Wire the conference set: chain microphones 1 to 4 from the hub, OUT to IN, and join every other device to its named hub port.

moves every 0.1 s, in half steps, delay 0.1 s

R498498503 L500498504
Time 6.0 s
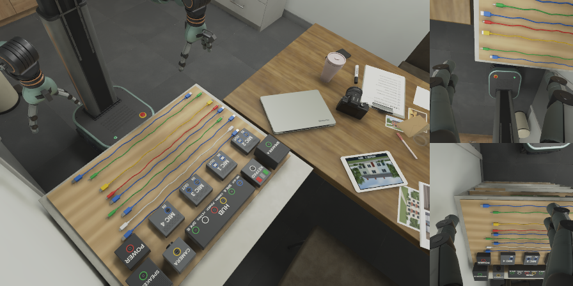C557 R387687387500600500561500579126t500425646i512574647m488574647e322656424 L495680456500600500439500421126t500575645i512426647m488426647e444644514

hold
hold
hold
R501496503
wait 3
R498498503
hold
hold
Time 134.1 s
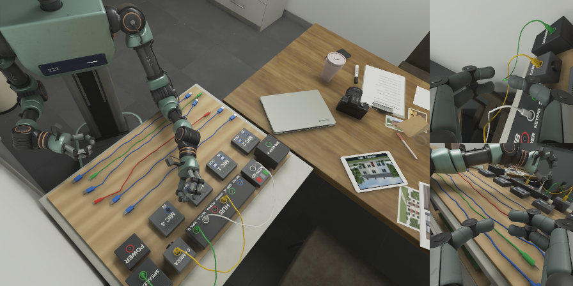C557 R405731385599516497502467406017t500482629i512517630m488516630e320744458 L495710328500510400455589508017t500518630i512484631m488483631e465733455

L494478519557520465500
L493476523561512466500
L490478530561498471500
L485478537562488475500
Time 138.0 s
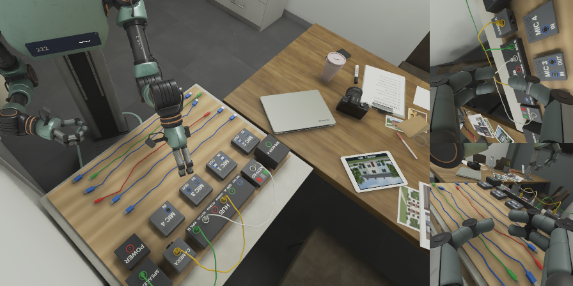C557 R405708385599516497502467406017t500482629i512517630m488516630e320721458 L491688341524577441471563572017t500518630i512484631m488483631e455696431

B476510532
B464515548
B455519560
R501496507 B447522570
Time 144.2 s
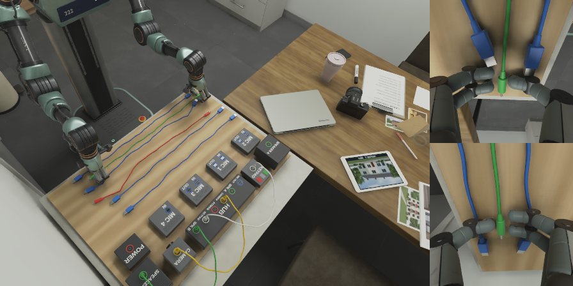C557 R405752366491599490574500433015t500483628i512516630m488516630e357705430 L500752472509599509426500567014t500516628i512484629m488484630e439706522

Rt500503501i500496501m500495501 L500500503t500492497
R499500501t500503500i500496500m500495500 Li500506499m500507498
Rt500499500i500495500m500498500 Lt500492496m500508497
Rm500501500 Lt500491495i500507498m500509497
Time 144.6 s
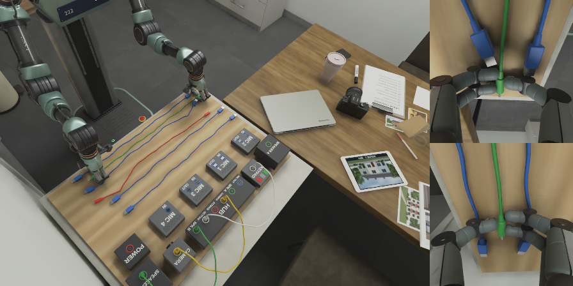C557 R405752366491599490574500433008t500487630i512512630m488511631e357705430 L500753472509599509426500567005t500511627i512490628m488487628e439706523

Ri500496501 Lt500490495
Ri500500501m500499500 Li500507497m500509496
Rt500505497i500497498m500495497 Lm500510496
Rt500510494i500494496m500491495
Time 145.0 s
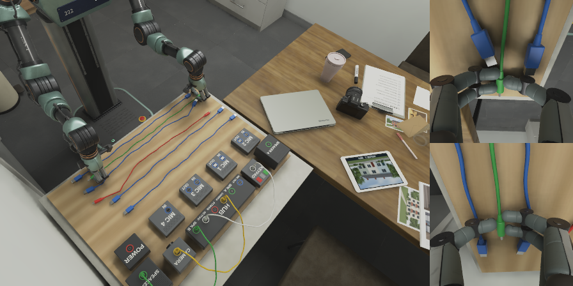C557 R406752366491599490574500433008t500485630i512509630m488512631e357705429 L500752472509599509426500567005t500511628i512490629m488488629e440706523

Rt500513492i500491494m500489494
Ri500491495
Lt500489494i500508497
hold
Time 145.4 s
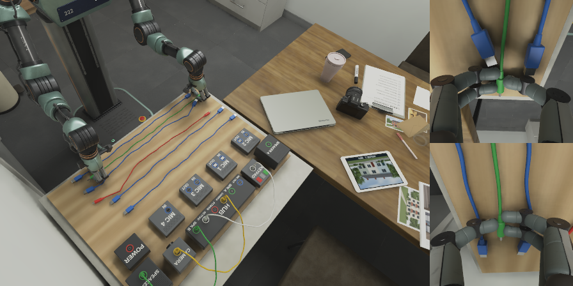C557 R405753366491599490574500433004t500488628i512508629m488510630e357705430 L500752472509599509426500567004t500511628i512491629m488488630e440706523

hold
Rt500512493
hold
hold
hold
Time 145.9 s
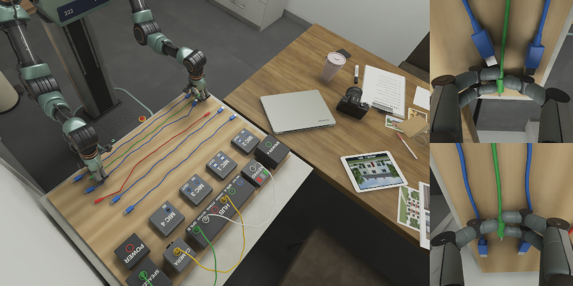C557 R405752366491599490574500433004t500488629i512508629m488510630e357705430 L500752472509599509426500567004t500511629i512491629m488488630e440706523

hold
hold
Lt500488493i500508496m500511495
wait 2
R501474504 L499478501499498501500
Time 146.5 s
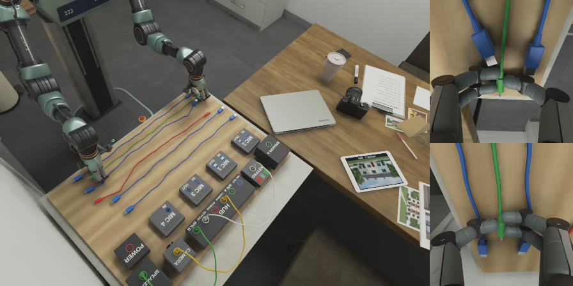C557 R405752366491599490574500433004t500488629i512508629m488510630e357705430 L500752472509599509426500567004t500510629i512491629m488488630e440706522

R505448506497504497500 L497454500494494500500
R511424509488518489500 L497430494485480495500
R513416512477532480500 L495426494475466490500
R522414513471544470500 L502422493465452485500
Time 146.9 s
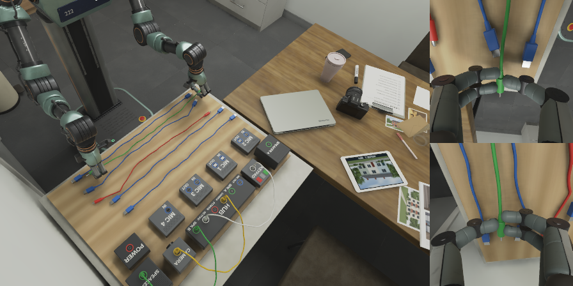C557 R407742367495599486569493428004t500488629i512508629m488510630e356705429 L500743470510599503420506560004t500510629i512491630m488488630e439706522

R531418510468550461500 L510428494460446482500
R539428505471554456500 L523434493456444483500
R545434503476552452500 L529440490454446485500
R552440499483548448500 L532442485454446487500
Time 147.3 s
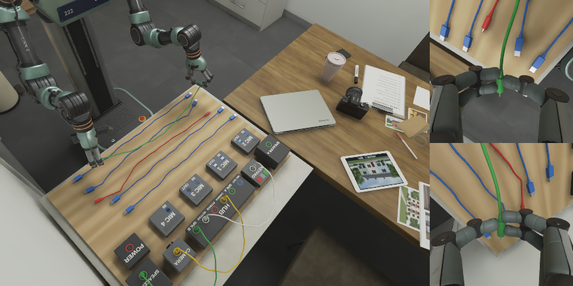C557 R415724367515591462528459413004t500488629i512508629m488510630e353710435 L504727468527594479406531516004t500510629i512491630m488488630e435710526

R558442496488546444500 L533444476451448490500
R564444491491544441500 L535442464448452493500
R574446487494542439500 L538442453444454494500
R589448482499538436500 L549438443441456497500
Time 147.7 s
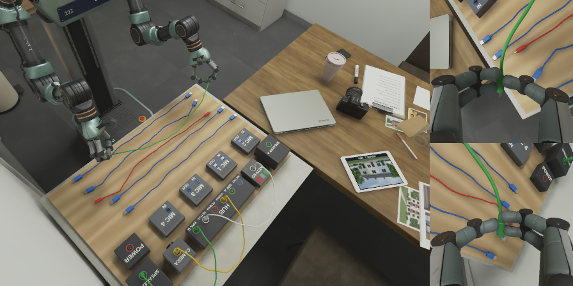C557 R427714366533579449487451414004t500488629i512508629m488510630e355711438 L511717461541583462409534476004t500510629i512491630m488488630e435711527

R598452477504534435500 L562442437442460498500
R612454472508532434500 L583444431442462498500
R625454466509528435500 L602450428445466498500
R632460462509520444500 L613456431455472497500
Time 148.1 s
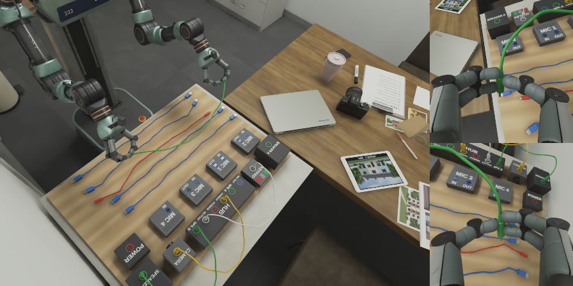C557 R449704360552562441447470421004t500488629i512508629m488510630e365709440 L525705448556563446422518441004t500510629i512491630m488488630e439708525

R634466461510514451500 L617462433462478496500
R625472460509508462500 L610470437470484497500
R611476462506504471500 L599478446478488496500
R588482470504502480500 L579482459486492496500
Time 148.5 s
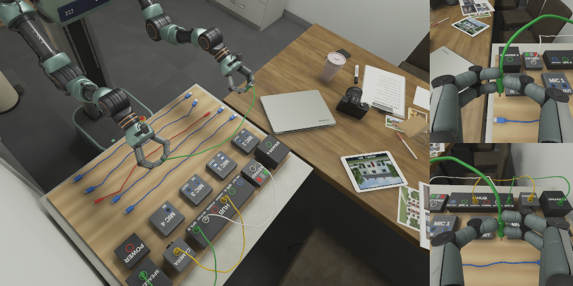C557 R476698352564548440434494425004t500488629i512508629m488510630e380698437 L549698434565548441431503427004t500510629i512491630m488488630e454697521

R566488478502500487500 L558486472492496497500
R536492489 L531492486496498498500
L510496496
hold
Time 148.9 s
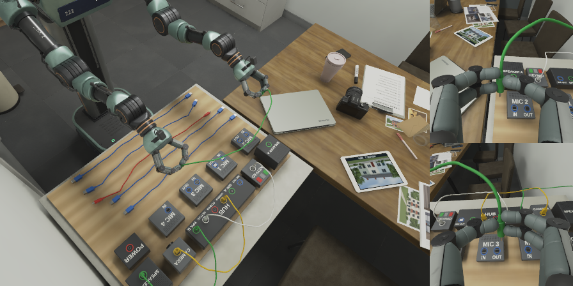C557 R489696348567544440434500425004t500488629i512508629m488510630e389686433 L560696428567543440434499425004t500510629i512491630m488488630e463686517

hold
hold
hold
R497498500
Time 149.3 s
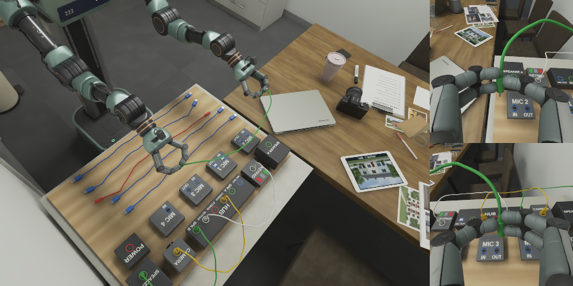C557 R488696348567544441434500425004t500488629i512508629m488510630e389686433 L560696428567543440434500425004t500510629i512491630m488488630e463686517

L496498501
hold
R496498501
hold
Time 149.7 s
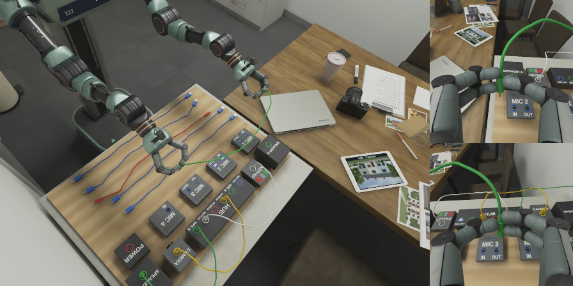C557 R488696347567544441434500425004t500488629i512508629m488510630e389686433 L559696428567543440434500425004t500510629i512491630m488488630e463686517

L499498501
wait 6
B501500500
B507502501
B517505504
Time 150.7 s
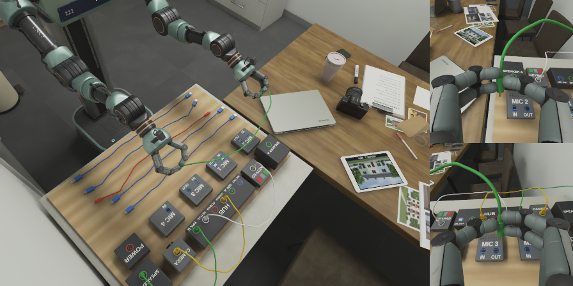C557 R488696347567544441434500425004t500488629i512508629m488510630e389686433 L559696428567543440434500425004t500510629i512491630m488488630e463686517

B529508506
R507504499500500500500 B540510508
B549513510
B554514512
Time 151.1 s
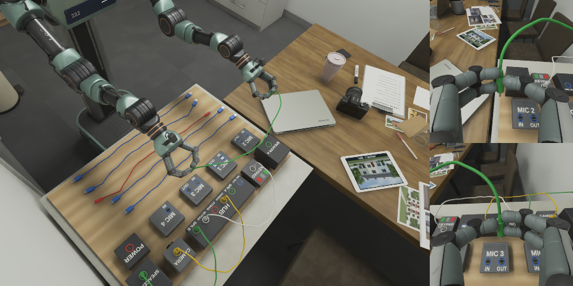C557 R500696345569543442435500424004t500488629i512508629m488510630e400686428 L570695426568543441435500424004t500510629i512491630m488488630e473685513

B556515512
B557515512
B555515512
B549513511
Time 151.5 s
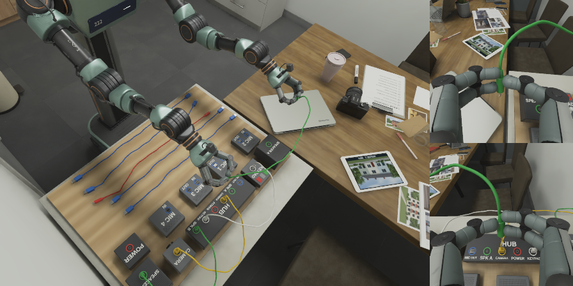C557 R531696338571544444438500422004t500488629i512508629m488510630e430686417 L598696422571543444438500422004t500510629i512491630m488488630e499686505

R495494504 B543511509
B532509506
B521506504
hold
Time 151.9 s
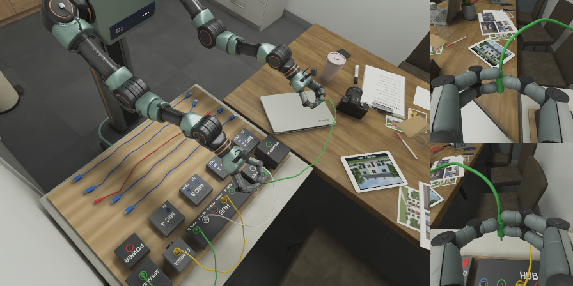C557 R551697335572544446440500420004t500488629i512508629m488510630e445687413 L616697420572544446440500420004t500510629i512491630m488488630e513686502

hold
hold
hold
hold
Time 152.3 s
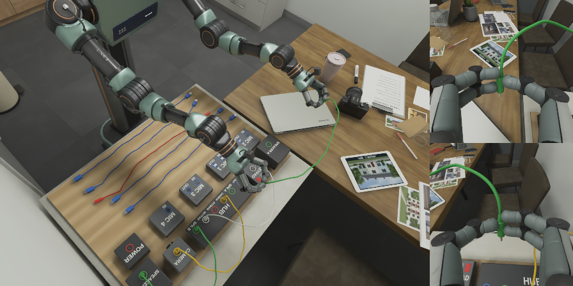C557 R551695335572543446440500420004t500488629i512508629m488510630e446687412 L616695421572543445440500420004t500510629i512491630m488488630e513686502

hold
hold
hold
hold
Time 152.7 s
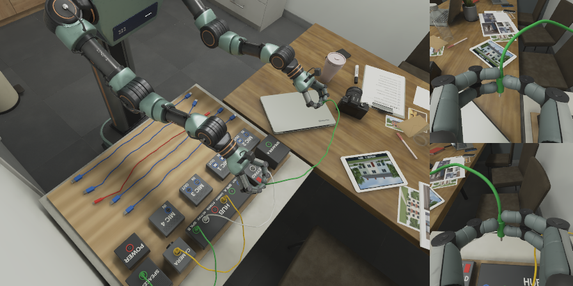C557 R552696335572544446440500420004t500488629i512508629m488510630e446686412 L617696420572543446440500420004t500510629i512491630m488488630e513686502

hold
hold
hold
hold
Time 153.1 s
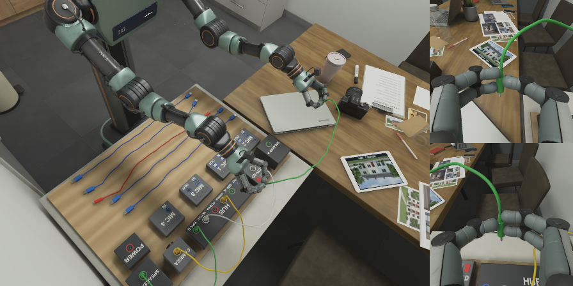C557 R552696335572544446440500420004t500488629i512508629m488510630e446686412 L617696421572543446440500420004t500510629i512491630m488488630e513686502

hold
hold
hold
hold
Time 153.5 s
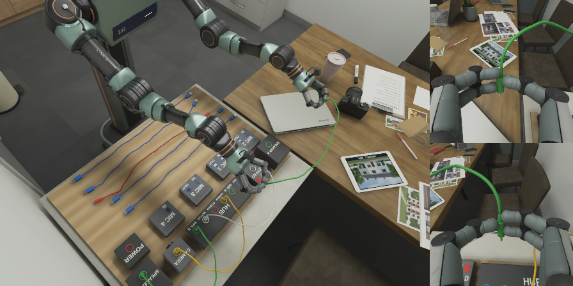C557 R552696335572544446440500420004t500488629i512508629m488510630e446686412 L617696421572543446440500420004t500510629i512491630m488488630e513686502

hold
hold
hold
hold
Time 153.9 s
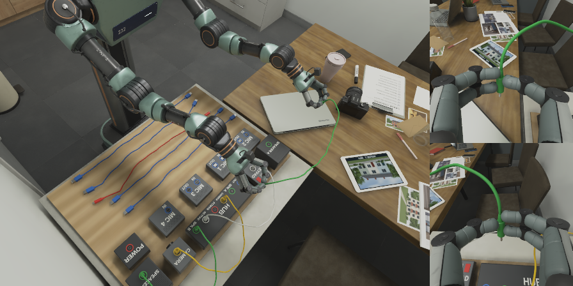C557 R552696335572544446440500420004t500488629i512508629m488510630e446686412 L617696421572543446440500420004t500510629i512491630m488488630e513686502

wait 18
R484510509495490496500 L470498477497508500500
R471522517488478494500 L441500452493518500500
R460538523480472487500 L410506431488530497500
R458538524473472481500 L396512426484536492500
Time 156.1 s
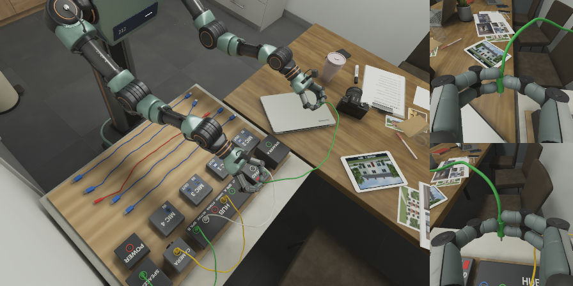C557 R550698337576541450445498416004t500488629i512508629m488510630e442691413 L612696416569542441435498424004t500510629i512491630m488488630e511688501

R463544528472480473500 L394526433479536486500
R468542527473490468500 L402532444474534482500
R476538521479502473500 L428532465478524484500
R484524512488510481500 L459520486484512489500
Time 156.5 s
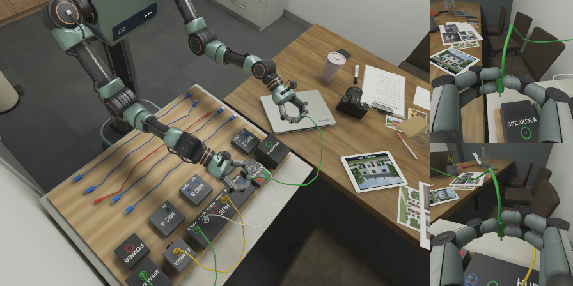C557 R542708342588514455456490411004t500488629i512508629m488510630e427706418 L588702400553525419417495444004t500510629i512491630m488488630e498699501

R491514512495510486500 L475514494490506493500
R491516512498510487500 L476516495492504496500
R492512513498510487500 L476514495492504496500
R491514512496510488500 L475516497492504493500
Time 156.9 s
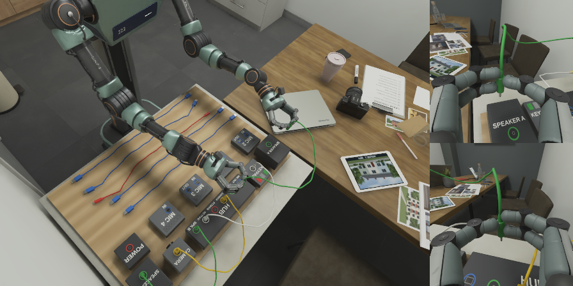C557 R540711343586505449450491414004t500488629i512508629m488510630e426708422 L584705398551517416415495448004t500510629i512491630m488488630e495701502

R487528515499520488500 L470528497492504493500
R482544519503534488500 L462546499491506492500
R483548523507536492500 L462554503494506492500
R486544518511530502500 L472554509498506494500
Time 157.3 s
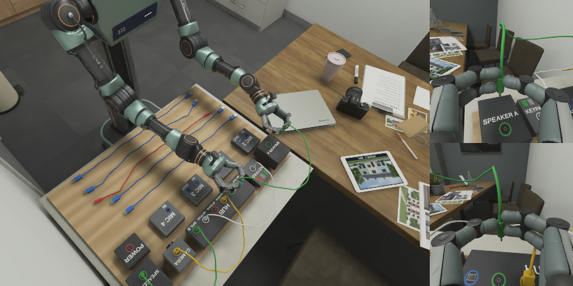C557 R537717345578497438438495422004t500488629i512508629m488510630e427710428 L578711397549510413413496451004t500510629i512491630m488488630e491704503

R490540513512520509500 L482546509502508496500
R492544509511514512500 L488550507505508496500
R495544506510508513500 L492546506506508498500
R498526504506504508500 L495530504
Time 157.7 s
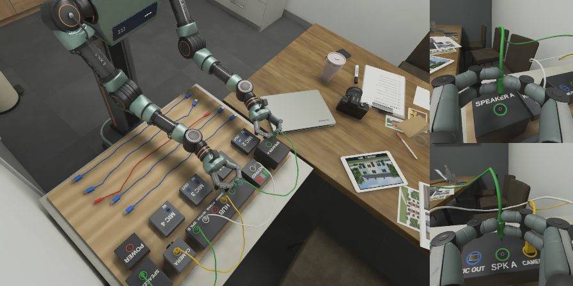C557 R535727348567505426426498433004t500488629i512508629m488510630e430711434 L574722398545509411411500455004t500510629i512491630m488488630e490706505

hold
hold
hold
hold
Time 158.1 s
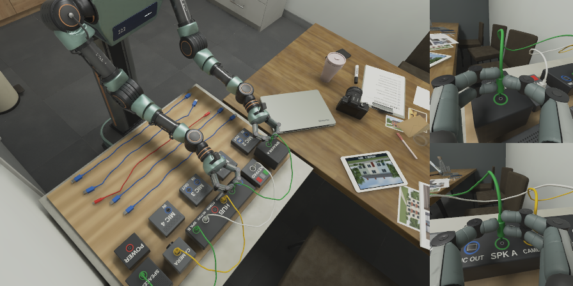C557 R535731348565510425424497435004t500488629i512508629m488510630e430710434 L573726398543511410410501457004t500510629i512491630m488488630e491705505

hold
R498494501 L497494502
hold
R497494502
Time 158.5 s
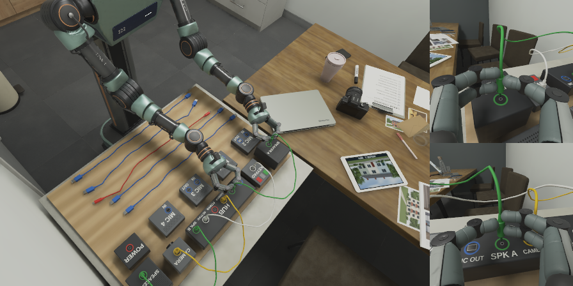C557 R535731348565510425424497435004t500488629i512508629m488510630e430710434 L573726398543511410410501457004t500510629i512491630m488488630e491705505

hold
hold
R498496501 L498496501
hold
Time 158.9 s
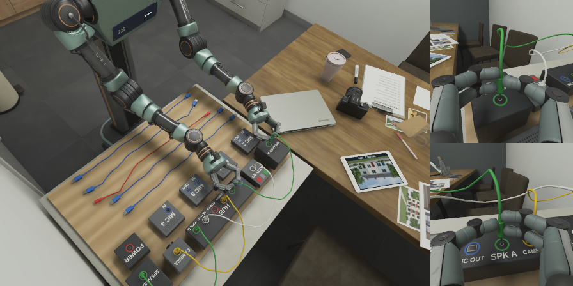C557 R535731348565510425424497435004t500488629i512508629m488510630e430710434 L573726398543511410410501457004t500510629i512491630m488488630e491706505

L497498500t500484488i500513493m500515492
L499504498t500483487i500514492m500516491
L499506498500502500500
L500504500t500482486i500514491m500517490
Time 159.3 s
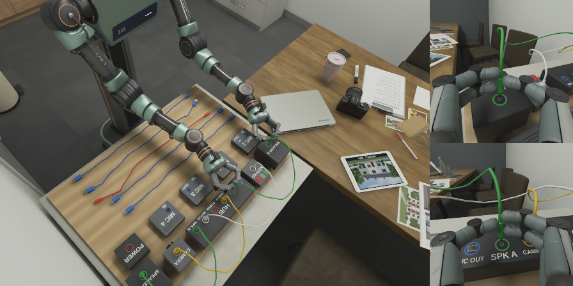C557 R535731348565510425424497435004t500488629i512508629m488510630e430710434 L573727398543511410410501457004t500510630i512491630m488488631e492705505

L498504501
L497506502
L497508502
L498508504
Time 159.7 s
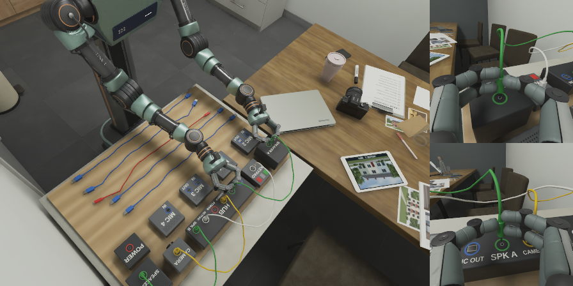C557 R535731348565510425424497435004t500488629i512508629m488510630e430710434 L573728397542511410409501458004t500510630i512491630m488488631e493704505

L498508504
hold
L498504501
hold
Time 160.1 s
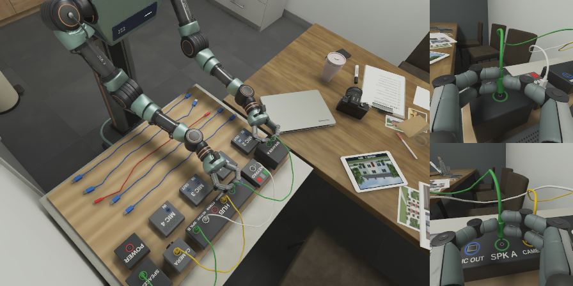C557 R535731348565510425424497435004t500488629i512508629m488510630e430710434 L573729398542510410409501458004t500510630i512491630m488488630e493704505

hold
hold
hold
hold
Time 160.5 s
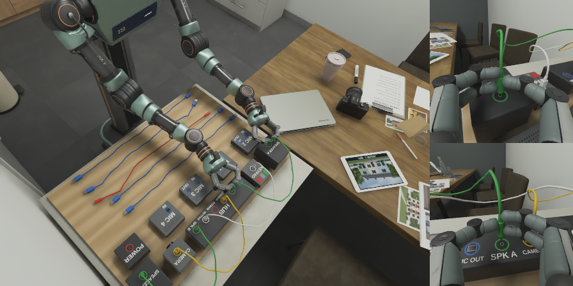C557 R535731348565510425424497435004t500488629i512508629m488510630e430710434 L573729397542510410409501458003t500510629i512491630m488488630e493704504

hold
L497512502496500498500
L497520502495500496500
L496526505499500498500
L498532507504500502500
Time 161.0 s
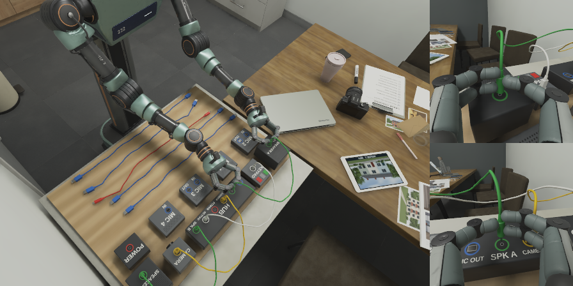C557 R535730348565510425424497435004t500488629i512508629m488510630e430710434 L573730397542507410409501458003t500510629i512491630m488488630e495703504

L498538507506500505500
L496540508508498504500
L496534508
hold
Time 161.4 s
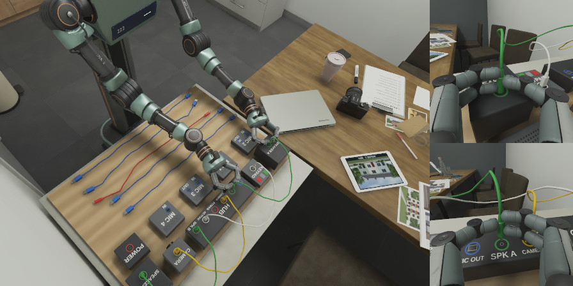C557 R534730349565510425424497435004t500488629i512508629m488510630e430710434 L573732397542509410409501458003t500510629i512491630m488488630e495702504

L498536507
hold
hold
L496534508
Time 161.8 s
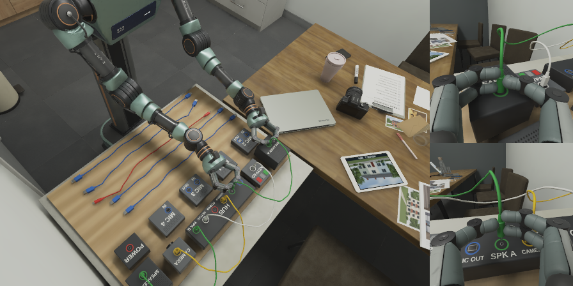C557 R534730349565509425424497435004t500488629i512508629m488510630e431710434 L573732397542509410409502458003t500510629i512491630m488489630e496702503

hold
Rt500514491i500489494m500487493
R505508496t500517489i500487493m500485492
R506516495498500501500t500517488i500486492m500484491
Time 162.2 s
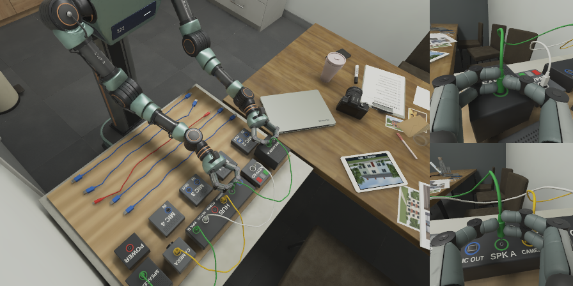C557 R534730349565509425424497435003t500488629i512508629m488510630e431710434 L573732397542509410409501457003t500510629i512491630m488489630e496702503

R506516495t500518488
R503512498500500500500t500518487i500486491
R502510499
R502512499
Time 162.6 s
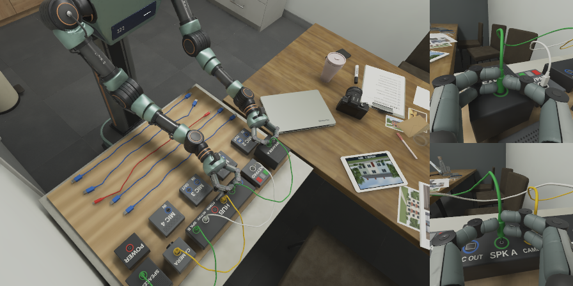C557 R535732348565509424424497435003t500488629i512507630m488510631e432709433 L573732397542509410409501457003t500510629i512491630m488489630e496702503

R502512499
R503512498
R502510499
hold
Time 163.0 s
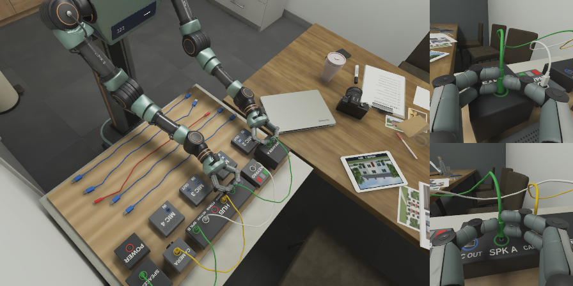C557 R535734348565509424424497435003t500488629i512507630m488510631e432709432 L573732397542509410409501457003t500510629i512491630m488489630e496702503

R502508499
hold
hold
hold
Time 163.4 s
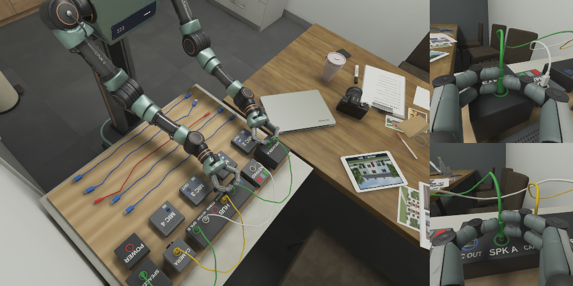C557 R535734348565509424424497435003t500489629i512507630m488510631e432709432 L573732397542509410409501457003t500510629i512491630m488489630e496702503

R502516499500500500500
R500524500
R500530500501500502500
R498536501505500504500
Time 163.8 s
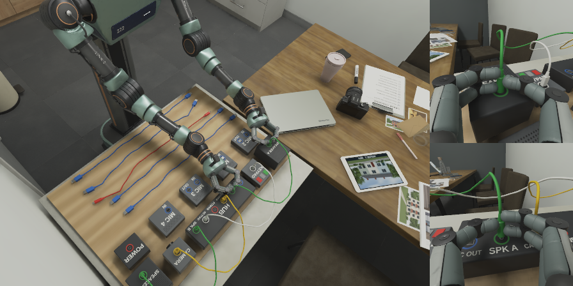C557 R535735348565508424424497435003t500489629i512507630m488510631e433708431 L573732397542509410410502457003t500510629i512491630m488489630e496702503

R500542503506500505500
R498546504508498507500
R498540501
hold
